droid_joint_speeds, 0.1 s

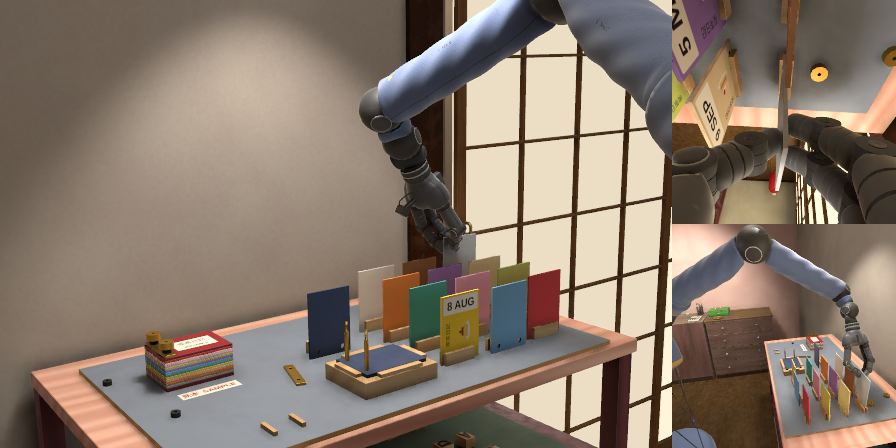R joints -27 122 -19 76 -70 17 129, 436 -1061 162, -35 -35 -87, 70 -72 0, 0, tips 0 -12 176, 15 10 177, -15 9 178. Torso joints 618. Base. Camera 377 673 552, 17 -97 -20, -99 -17 -2

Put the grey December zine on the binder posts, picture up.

[0.33, 0.15, -0.14, 0.03, -0.11, 0.10, -0.19, 1.00, 0.000, 0.000, 0.000, 0.000, 0.000, 0.000, 0.000, 0.000, 0.000, 0.011, 0.000, 0.000, 0.00]
